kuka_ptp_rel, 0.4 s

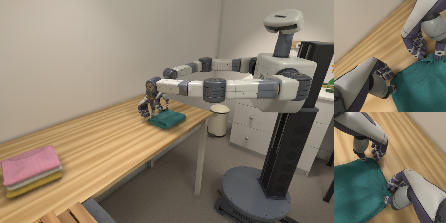R joints 85 27 -91 72 -95 64 -127, 654 -76 822, -34 29 -90, 94 2 -35, 21, tips 15 29 124, 21 66 126, 5 65 125, -13 66 122, -28 68 109. L joints 87 7 -95 39 99 -58 -7, 727 28 822, -17 7 -98, -77 61 17, 22, tips 15 -29 124, 21 -67 126, 4 -64 125, -12 -65 122, -28 -69 110. Torso joints 578. Base. Camera 557 1024 1315, 6 -90 -42, -100 -7 1

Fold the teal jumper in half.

R: GRIP(26.4)
R: SET_thumb({thumb_x 0.3, thumb_y 1.8, thumb_z 0.4})
R: SET_index({index_x -0.3, index_y -1.3, index_z 0.0})
R: SET_ring({ring_x 1.1, ring_y 0.8, ring_z -0.2})
L: GRIP(25.9)
L: SET_thumb({thumb_x -0.1, thumb_y -1.5, thumb_z 0.2})
L: SET_index({index_x -0.2, index_y 1.5, index_z -0.3})
L: SET_middle({middle_x 0.0, middle_y -1.0, middle_z 0.2})
L: SET_ring({ring_x 0.0, ring_y -1.5, ring_z 0.3})
L: SET_little({little_x 0.2, little_y -1.3, little_z -0.2})
